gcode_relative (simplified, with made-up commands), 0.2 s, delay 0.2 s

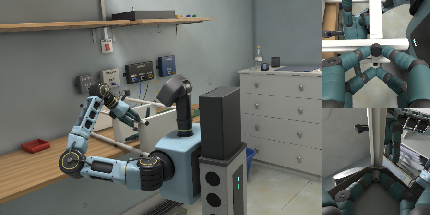R 315 -46 957, -20 67 72, 20 75 -64, 112, tips 18 -92 115, 19 92 115, -19 11 131, -19 -13 132. L 309 5 981, -21 -63 -75, -95 30 1, 12, tips 19 14 131, 19 -14 130, -19 -6 127, -19 5 127. Base. Camera -532 1007 1346, 55 -80 -23, -83 -55 -8

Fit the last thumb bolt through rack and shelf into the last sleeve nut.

T2 G91 G1 X3.1 Y-4.4 Z3.4 A-1.8 B-13.7 C-13.6 S0.4
